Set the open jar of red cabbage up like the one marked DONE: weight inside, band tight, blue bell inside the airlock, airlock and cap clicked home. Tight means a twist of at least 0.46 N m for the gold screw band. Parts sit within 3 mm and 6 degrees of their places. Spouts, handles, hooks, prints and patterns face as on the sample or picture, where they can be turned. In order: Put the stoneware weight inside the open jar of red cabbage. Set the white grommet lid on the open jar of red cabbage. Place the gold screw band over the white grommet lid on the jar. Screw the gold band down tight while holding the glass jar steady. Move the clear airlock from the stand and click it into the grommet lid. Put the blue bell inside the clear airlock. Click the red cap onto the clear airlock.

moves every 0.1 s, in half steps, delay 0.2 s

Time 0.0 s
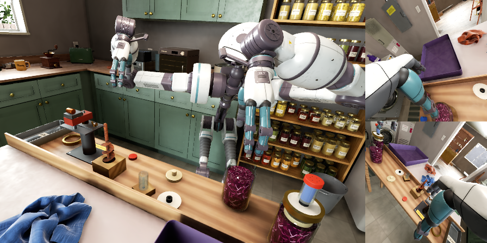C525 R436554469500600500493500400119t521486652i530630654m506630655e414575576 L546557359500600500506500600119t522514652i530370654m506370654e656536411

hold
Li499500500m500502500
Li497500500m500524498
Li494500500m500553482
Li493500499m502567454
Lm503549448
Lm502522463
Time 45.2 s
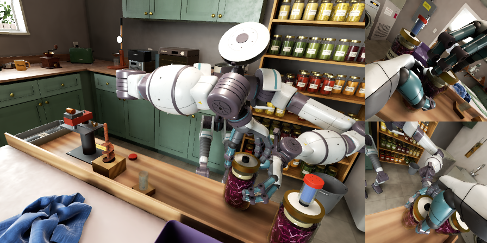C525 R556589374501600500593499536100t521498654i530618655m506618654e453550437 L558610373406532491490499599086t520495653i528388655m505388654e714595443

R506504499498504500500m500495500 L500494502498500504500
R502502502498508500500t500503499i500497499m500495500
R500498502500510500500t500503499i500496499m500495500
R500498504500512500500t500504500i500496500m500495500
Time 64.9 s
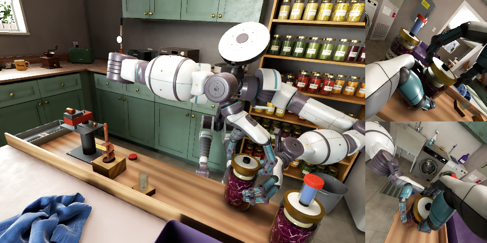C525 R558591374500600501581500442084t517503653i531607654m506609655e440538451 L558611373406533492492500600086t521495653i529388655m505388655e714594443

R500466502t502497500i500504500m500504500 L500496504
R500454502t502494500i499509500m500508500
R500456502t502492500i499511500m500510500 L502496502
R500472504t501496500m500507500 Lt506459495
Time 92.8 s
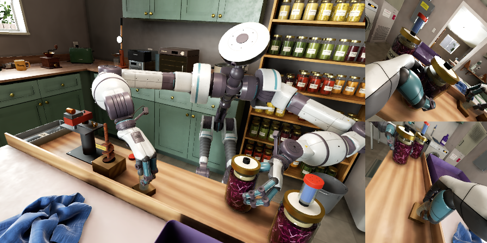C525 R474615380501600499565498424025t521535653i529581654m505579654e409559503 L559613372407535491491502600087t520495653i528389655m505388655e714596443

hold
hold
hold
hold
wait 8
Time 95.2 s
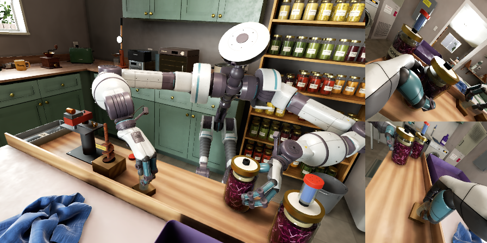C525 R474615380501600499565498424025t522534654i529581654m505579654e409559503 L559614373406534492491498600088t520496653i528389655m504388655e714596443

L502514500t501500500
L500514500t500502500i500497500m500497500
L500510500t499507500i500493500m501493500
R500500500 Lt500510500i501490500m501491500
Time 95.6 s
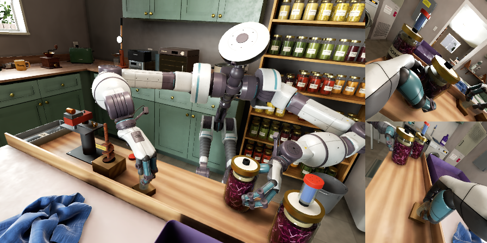C525 R474615380501600498565498424025t522534654i529581654m505579654e409559503 L559616373406534492491499600092t521498653i528386655m504386655e714597443

Lt500507500i501494500m501494500
Lt501502500i501499500
hold
Rt499517495m501491496
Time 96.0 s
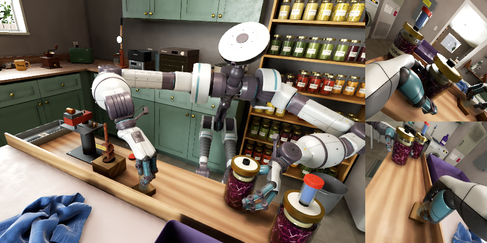C525 R475615380501600498565498424025t522534654i529581654m505579654e409559503 L559617373406534492491498600109t521507653i529378655m506377655e714598444

hold
L500502498
hold
hold
hold
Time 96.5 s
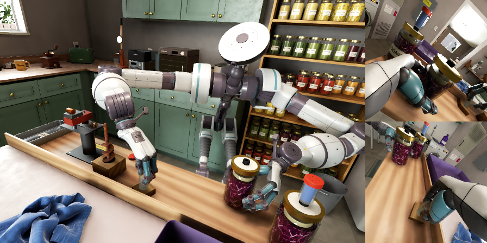C525 R475615380501600498565498424025t521534653i529580654m506579654e409559503 L559617373406534492491498600108t521506653i529378655m506377655e714598444

L516494502e513486509
L534486502e528476521
L559478504e544464538
L573474506e553456549
L577472506e556454554
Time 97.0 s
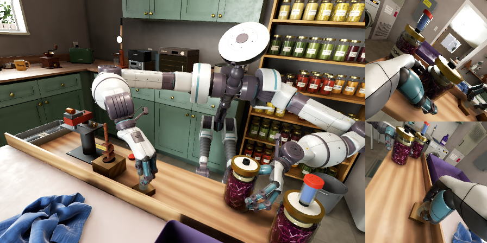C525 R474615380501600498565498424025t521534653i529580654m506579654e409559503 L562616373406534492491498600108t521506653i529378655m506377655e717596446

L567476503e548460549
L540484502e525474529
Le509490511
hold
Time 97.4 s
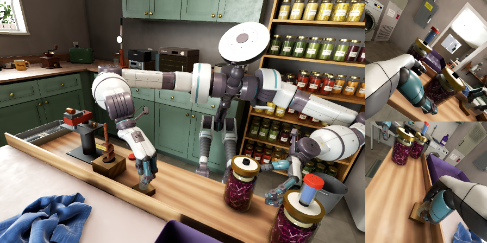C525 R475615380501600498565498424025t521534653i529580654m506579654e409559503 L577610374406534492491498600108t521507653i529378655m506377655e727587456

hold
R500476500 L500474498500506496500t500498500i500501500m500501500
R502450502 L500444498499510492500t500494500i500504500m500505500e505442491
R510432501t500518495i500491497 L502420496499514486500t500491500i500508500m500508500e503424490
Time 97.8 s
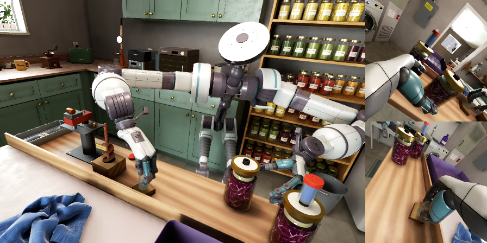C525 R474615380501600498565498424025t521534653i529580654m506579654e409559503 L579610374406534492491498600108t521507653i529378655m506377655e728586457

R518432500t500517496i500492498 L502420496500516484500t500490500i501510500m500510500e497422488
R526434497e504486483 L503416494500518484500t500490500i501510500m500511500e499422492
R540446496 L507422491500518484500t500489500i500510500m500511500e495434492
R552458496t500518496 L509424489498520484500t500489500i500511500m500511500e491444491
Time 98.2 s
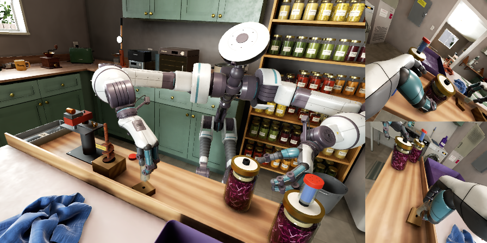C525 R476603380501600498565498424025t521534653i529580654m506579654e409556502 L579596374409541501500499600092t521498653i529386655m506385655e729572455

R564458495t501519495i500491497 L512420485498520482500t500489500i500511500m500511500e491462489
R578456496 L518408482496524478500t500490500i500511500m500511500e486476481
R590452494 L524396479493528477500t500491500i500511500m500511500e479470476
R598450492t500517496i500492498m501492497 L526390477493530475500t500491500i500511500m500511500
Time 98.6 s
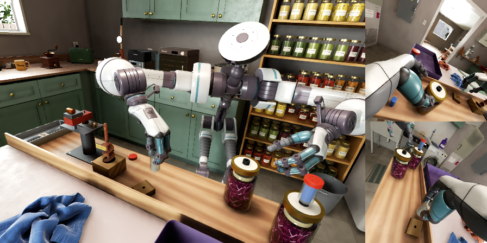C525 R486593379501600498564498424025t521534654i529580654m506579654e411552496 L581580372415552512514499599065t521485653i530400655m506399655e727561454

R600450491 L524390477491532475500t500491500i500506500m500506500
R600460493t501519495m501491497e534466440 L524400479489532475500t500498500i500504500m500505500
R600456491t500518495m500492497e536468440 L524398477488530477500t500497500e456452461
R600456491e542464439 L524400479488530477500i500503499m500502499e453444459
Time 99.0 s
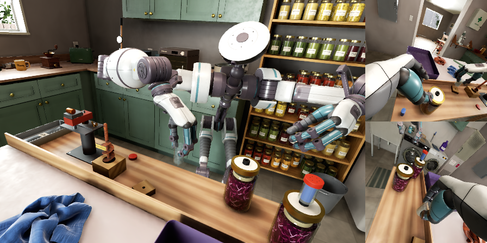C525 R506583378500600499564499424025t521534654i530580654m506579654e416545485 L587559368430567526534499594041t521474653i530412655m506412655e722554447

R600456493e546458441 L522414482486530477500t501491498i500506498m500503498e452448461
R602460493e550458440 L518476484484530478500t500499500i500500499m500500499e465476470
R602462493e552458442 L513542489484530478500i500498501m500499501e478504478
R602468491e554462444 L505586493484530480500t499503501e490524481
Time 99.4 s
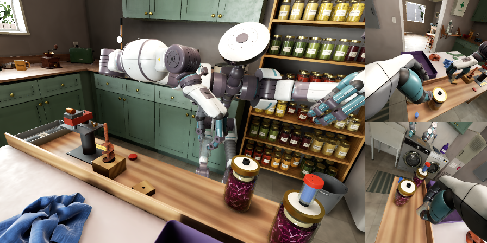C525 R527574376500600499564499424025t521534654i530580654m506579654e425537472 L593539365449579533554500584034t522470653i530416654m506415654e712544439

R595476490 L500600496482530482500e495530488
R584486493 L494604501480530482500e497530490
R566498497 L492604505480530482500
R540510498 L492602505478530484500
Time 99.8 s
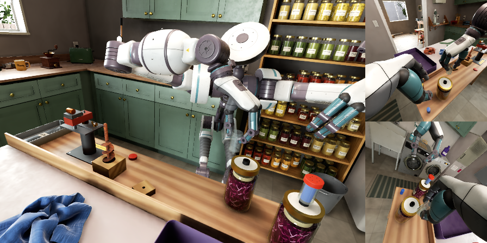C525 R548567374500600499564499424025t521534654i530580654m505579654e437528460 L595553363468590531571501570036t521470653i530414655m506414655e709547435

R516522498t501518495m501491496 L494610505478530486500e502538496
R504516500 L496612504479528488500e504540498
L496614504477528488500e506540501
R500502500 L499616506479528490500e506546501
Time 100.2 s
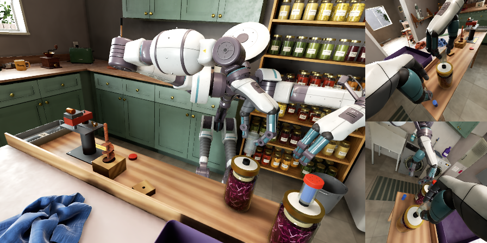C525 R558569374500600498564499424025t521534654i530580654m506579654e443526454 L594575363485597522585501553036t521470653i530414655m506414655e708555434

L498604504479526492500e506542503
L501600506483520494500e507540505
L500582502485516496500e507532505
L498560502490512497500e504524504
